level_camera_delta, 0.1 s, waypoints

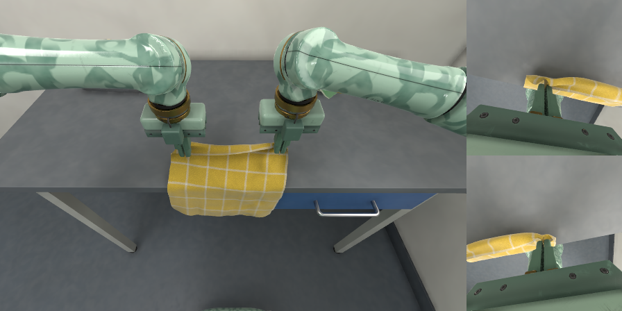R 106 365 308, 0 100 5, 100 0 0, 2. L -110 370 303, -1 100 5, 100 1 1, 3. Base. Head 0 52. Camera 1320, 0 79 61, 100 0 0

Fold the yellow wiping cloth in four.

R500510550507500501503 L500510550506500499503 B499500500 E504499
